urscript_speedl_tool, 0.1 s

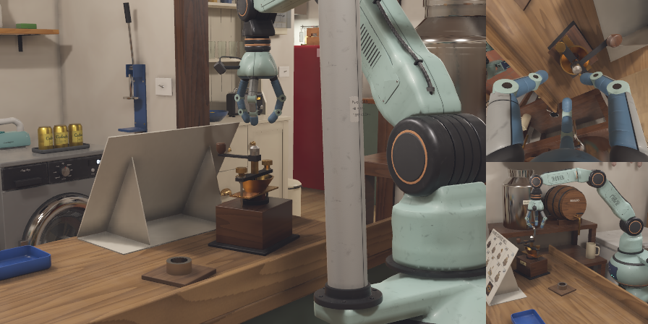R 34 154 1531, 1 100 0, 22 0 98, 54, tips 0 -42 147, 28 16 147, -28 16 147. Base. Camera 457, 0 17 99, 100 1 0

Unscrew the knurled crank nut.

speedl(in_tool([0.034, 0.064, 0.064, 0.01, -0.02, 0.62]), a=5)
rq_move(178)
set_thumb([0.000, 0.041, 0.000])
set_index([-0.019, -0.015, 0.000])
set_middle([0.019, -0.015, 0.000])
set_base([0.000, 0.000, 0.00])
